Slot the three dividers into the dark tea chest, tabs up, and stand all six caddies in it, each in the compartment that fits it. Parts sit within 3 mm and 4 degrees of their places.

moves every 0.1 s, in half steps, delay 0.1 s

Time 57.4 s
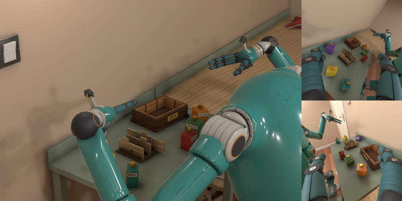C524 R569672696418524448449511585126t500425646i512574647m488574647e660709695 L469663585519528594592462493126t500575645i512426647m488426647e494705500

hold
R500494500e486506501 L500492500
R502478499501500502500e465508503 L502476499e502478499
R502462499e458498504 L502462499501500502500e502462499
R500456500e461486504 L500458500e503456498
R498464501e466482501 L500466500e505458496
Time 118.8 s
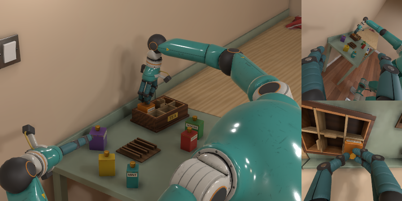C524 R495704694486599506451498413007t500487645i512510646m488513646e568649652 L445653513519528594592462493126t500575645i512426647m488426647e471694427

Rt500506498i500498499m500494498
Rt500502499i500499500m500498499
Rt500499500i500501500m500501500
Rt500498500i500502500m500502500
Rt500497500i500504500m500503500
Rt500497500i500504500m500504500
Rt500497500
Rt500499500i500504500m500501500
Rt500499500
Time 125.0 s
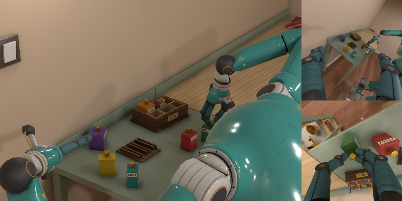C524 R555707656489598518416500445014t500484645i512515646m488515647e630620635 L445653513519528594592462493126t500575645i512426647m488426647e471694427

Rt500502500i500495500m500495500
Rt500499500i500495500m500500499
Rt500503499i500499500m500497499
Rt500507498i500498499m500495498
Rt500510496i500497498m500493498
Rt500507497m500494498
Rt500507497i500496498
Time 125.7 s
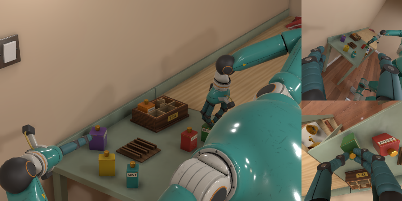C524 R555707656489598518416501445009t500487646i512511647m488513647e630620635 L445653513519528594592462493126t500575645i512426647m488426647e471695427

hold
Rm500493498
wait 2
R498488501500494500500i500495498
R495474506500486500500t500507497
R479464523500470500500m500493497
R463462537500456500500t500508497
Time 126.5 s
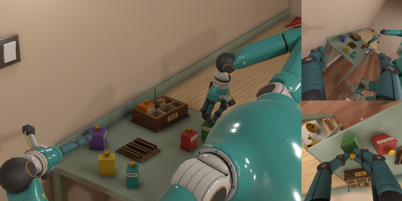C524 R555704657488598517419501441008t500487645i512511646m488513647e631620634 L445653513519528594592462493126t500575645i512426647m488426647e471694427

R449462552499448498500i500495498m500492497
R439462562499442498500t500509497i500494498
R434464566500442500500
R433466567500442500500
R431468568500442500500
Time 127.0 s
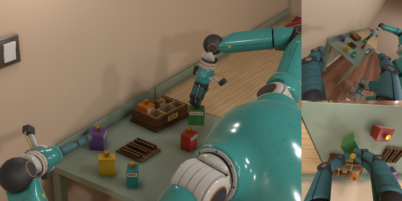C524 R540694671483598508457500410008t500487645i512511646m488512647e621626643 L445653513519528594592462493126t500575645i512426647m488426647e471694427

R432470570500442500500
R434472569502442499500e405534533
R437474566503442500500e399526525
R446480558503446500500e400522517
R456488545503454498500e412516505
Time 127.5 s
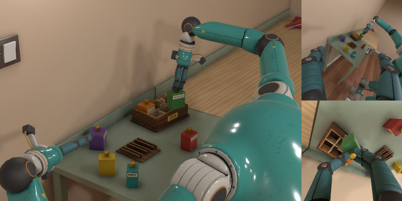C524 R521686689482598496511498401008t500487646i512511646m488513647e596636653 L445653513519528594592462493126t500575645i512426647m488426647e471694427

R473496527503466498500e440508500
R488500514502478499500
R498500507503490500500
hold
hold
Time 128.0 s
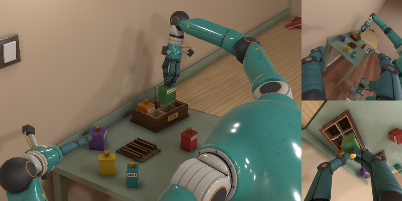C524 R515685695484598491539498408007t500487646i512511646m488513647e581639653 L445653513519528594592462493126t500575645i512426647m488426647e471694427

R501500502500500500500
hold
hold
hold
R501514502
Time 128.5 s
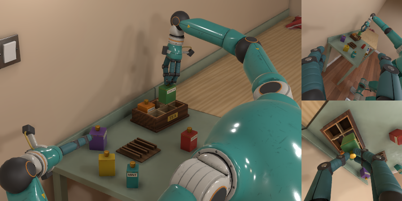C524 R515685696484598492539498408007t500487646i512511646m488513647e582639653 L445653513519528594592462493126t500575645i512426647m488426647e471695427

R504526505498500501500
R504522502
R501512502500500503500
R500512500
R500516500
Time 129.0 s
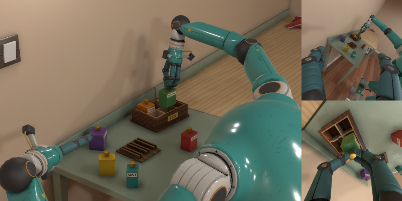C524 R515689696483598491539498408007t500487646i512511646m488513647e583641654 L445653513519528594592462493126t500575645i512426647m488426647e471695427

R500516500
R500516500
R500516500
R500514500
R500508500
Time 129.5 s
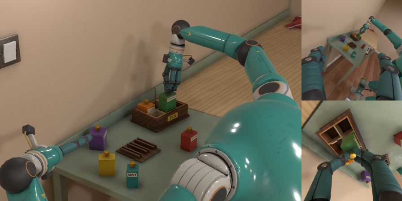C524 R515694696483598491539498408007t500487646i512511646m488513647e583642654 L445653513519528594592462493126t500575645i512426647m488426647e471695427

hold
hold
R502514499
R502528499
R500532500
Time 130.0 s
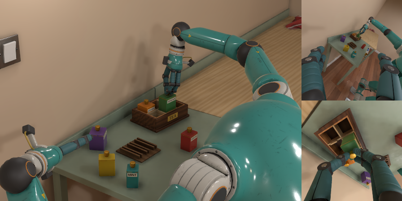C524 R515696696483598491539498408007t500487646i512511646m488513647e584643654 L445653513519528594592462493126t500575645i512426647m488426647e471694427

R500530500
R500524500
R500516500
R500510500
R500506500
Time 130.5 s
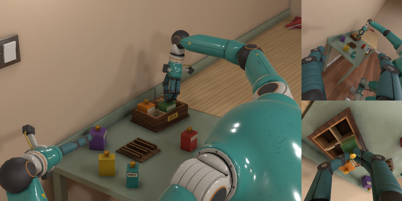C524 R516703696483598491539498408007t500487646i512511646m488513647e584646654 L445653513519528594592462493126t500575645i512426647m488426647e471694427

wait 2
Rt500506497i500496498m500493497
Rt500502499i500499499m500498499
Rt500499500i500501500m500501500
Rt500498500i500502500m500502500
Rt500497500i500504500m500503500
Rt500496500i500505500m500504500
Rt500496500m500504500
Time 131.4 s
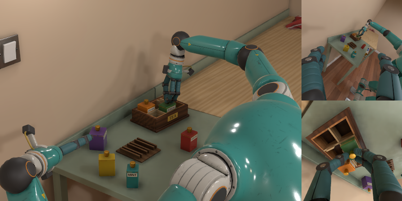C524 R516704696483598491539498408013t500484646i512513646m488515647e584646654 L445653513519528594592462493126t500575645i512426647m488426647e471695427

Rt500498500m500502500
hold
hold
R502486499500504500500t500497500i500504501m500503500
R503470490500508500500
R511470462500524497500i500503500
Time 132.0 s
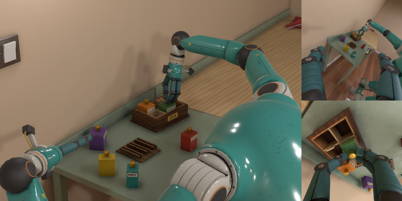C524 R516703696483598491538498408020t500481646i512517646m488518647e585646654 L445653513519528594592462493126t500575645i512426647m488426647e471695427

R523480431500540497500
R531488410500544497500
R532490402499544498500
R531494397500544500500
R531496397500542500500
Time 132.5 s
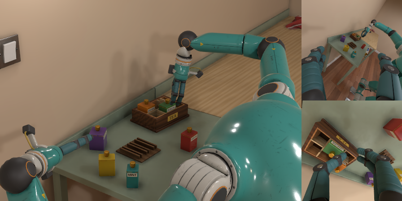C524 R522698678483599499505500400025t500478646i512520646m488520647e602637652 L445653513519528594592462493126t500575645i512426647m488426647e471695427

R532498399498542501500
R533500401500544503500
R530504406500542503500
R525506417498540501500
R518506444498532501500
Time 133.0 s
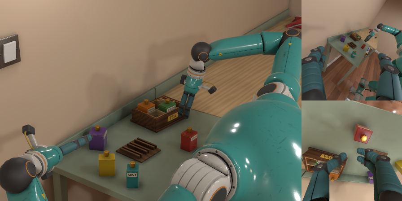C524 R531697651482598508465502406025t500478646i512520646m488521647e616629646 L445653513519528594592462493126t500575645i512426647m488426647e471695427

R509506471500524503500
R503504488
hold
hold
hold
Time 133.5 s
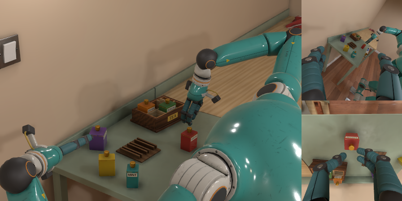C524 R534698642482598512449501414025t500478646i512520646m488521647e618628645 L445653513519528594592462493126t500575645i512426647m488426647e471695427

hold
R500512500499502498500
R503524500
R503532500
R501532502498500501500
R500526500
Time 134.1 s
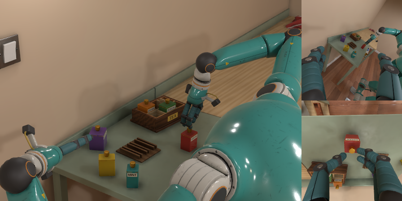C524 R534703643483598511448501415025t500478646i512520646m488521647e617629646 L445653513519528594592462493126t500575645i512426647m488426647e471694427

R500520500
R500512500
hold
hold
Rt500505499i500496500m500494499
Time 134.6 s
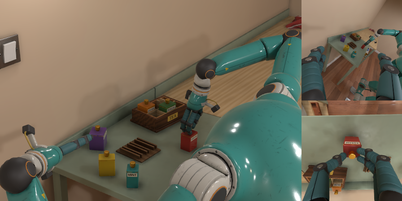C524 R534707643483598510448500415025t500478646i512520646m488521647e616630646 L445653513519528594592462493126t500575645i512426647m488426647e471694427

Rt500506499i500495500
Rt500505500m500494500
Rt500504500i500495500m500495500
Rt500504500i500495500m500495500
Rt500505500i500495500m500494500
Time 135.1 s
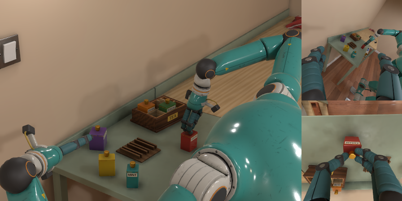C524 R534707643483598510448500415013t500484645i512515646m488514647e616630646 L445653513519528594592462493126t500575645i512426647m488426647e471694427

Rt500499500i500495500m500499500
Rt500501500i500499500m500498500
Rt500504498i500498499m500496498
R500500500t500509497i500497498m500494497
Rt500508497
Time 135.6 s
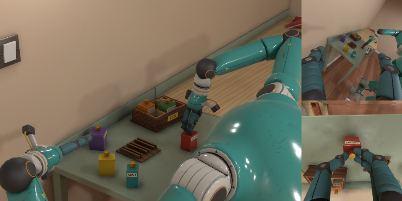C524 R534707643482598510448500415010t500485646i512512647m488512647e616630646 L445653513519528594592462493126t500575645i512426647m488426647e471695427

Ri500496498m500495498
hold
hold
R498484504m500494498
R493468510500502500500
R480458530
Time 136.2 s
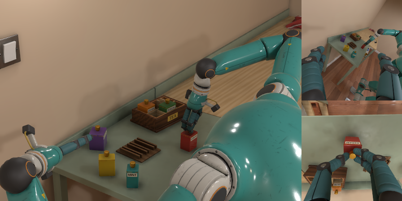C524 R534706643482598510448500415008t500486645i512511646m488512647e616630646 L445653513519528594592462493126t500575645i512426647m488426647e471695427

R465454551500502500500i500495499
R455454563t500508497i500495498m500493497
R450456570500504500500i500494498e456512518
R449460575
R449460575
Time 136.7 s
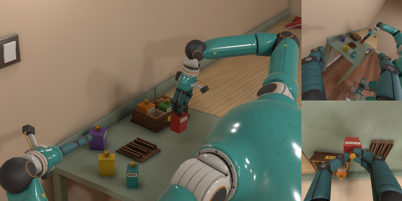C524 R524694657483598510446499416008t500487645i512511646m488512647e609632649 L445653513519528594592462493126t500575645i512426647m488426647e471695427

R449466575500504500500i500495498
R447468576
R451476571503504500500
R456484562503504500500
R469494545
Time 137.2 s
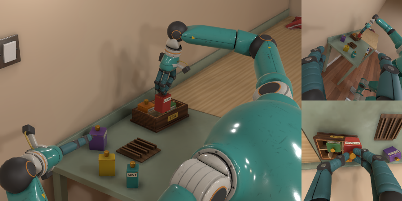C524 R510685677484598510443499418008t500487645i512511646m488512646e592637653 L445653513519528594592462493126t500575645i512426647m488426647e471695427

R483504527501502502500
R492506513
hold
hold
hold
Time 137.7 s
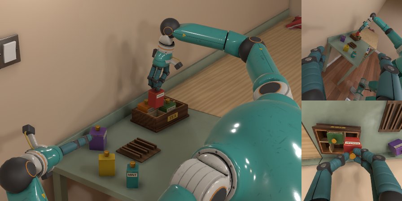C524 R505685684483598510442499419008t500487645i512511646m488511646e585639654 L445653513519528594592462493126t500575645i512426647m488426647e471695427

hold
R500510503499500496500
R500518503498500494500
R498516501496500495500
R501510502498500497500
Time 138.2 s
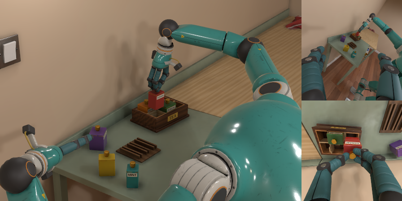C524 R505687684486598510442500418008t500487645i512511646m488511646e583640654 L445653513519528594592462493126t500575645i512426647m488426647e471695427

R500510500
R500510500
R500514500
R500516500
R500516500
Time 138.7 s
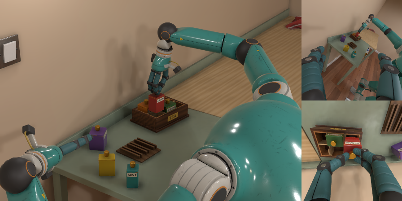C524 R505690684487599509442500418008t500487645i512511646m488511646e583641654 L445653513519528594592462493126t500575645i512426647m488426647e471695427

R500514500
R500514500
R500514500
R500510500
hold
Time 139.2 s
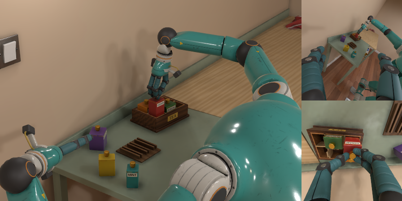C524 R505695685487599509442500418008t500487645i512511646m488511646e583642654 L445653513519528594592462493126t500575645i512426647m488426647e471695427

hold
hold
R500512500
R500526500
R500534500
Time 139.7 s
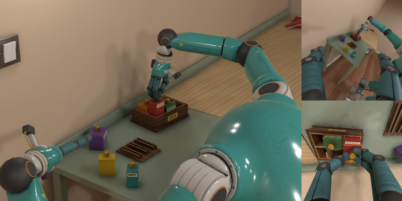C524 R505696685487599509442500418008t500487645i512511646m488511646e583643654 L445653513519528594592462493126t500575645i512426647m488426647e471695427

R500532500
R500524500
R501516502
R501510502
hold
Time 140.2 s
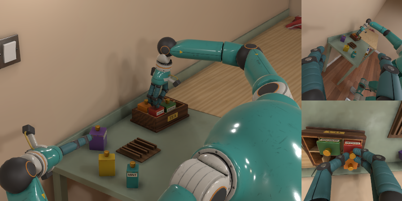C524 R505704685487599509442500418008t500487645i512511646m488511646e583646654 L445653513519528594592462493126t500575645i512426647m488426647e471695427

R500502500
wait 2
Rt500507498i500496499m500495499
Rt500502499i500499499m500498499
Rt500499500i500501500m500501500
Rt500498500i500502500m500502500
Rt500497500i500503500m500503500
Rt500497500i500504500m500504500
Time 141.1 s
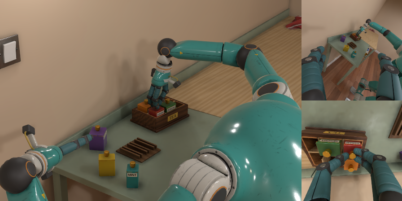C524 R505704685487599509442500418011t500485646i512512646m488513647e584646654 L445653513519528594592462493126t500575645i512426647m488426647e471695427

Rt500497500
Rt500499500i500503500
Rt500499500
Rm500501500
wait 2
R499484498t500497500i500504501m500503500
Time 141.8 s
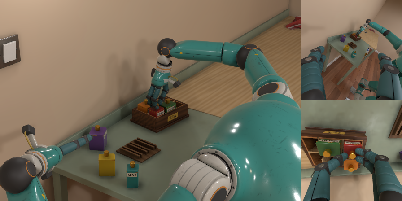C524 R505704685487599509442500418019t500481646i512517646m488517647e584646654 L445653513519528594592462493126t500575645i512426647m488426647e471695427

R494470495501500502500
R475472479504502505500i500503500m500503500
R454482462506502508500e482488499
R434488447509500508500
R423490440510500510500
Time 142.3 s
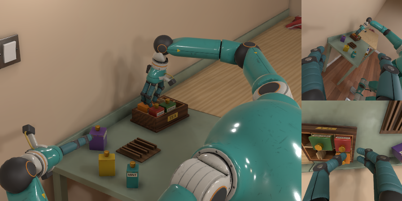C524 R498699679483598513441500419025t500479646i512520646m488520647e582644654 L445653513519528594592462493126t500575645i512426647m488426647e471694427

R420494435508500511500
R420494435506502511500
R420496435507502510500
R418498436507500510500
R418500436507500510500
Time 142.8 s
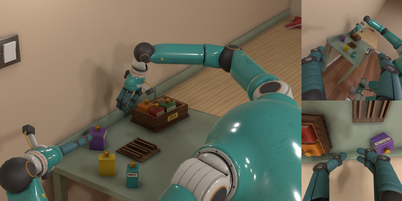C524 R475697661474594520441501420025t500479646i512520646m488520647e567646652 L445653513519528594592462493126t500575645i512426647m488426647e471694427

R421500437508502511500
R426502440508502511500
R434502447507500510500e448502476
R451504461506500508500
R471506477506500508500
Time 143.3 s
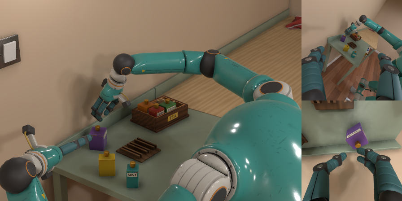C524 R455697645465590527440501420025t500479646i512520646m488520647e550648645 L445654513519528594592462493126t500575645i512426647m488426647e471695427

R487504490
R498502497
hold
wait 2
R498502501496500495500
R498504501493500490500
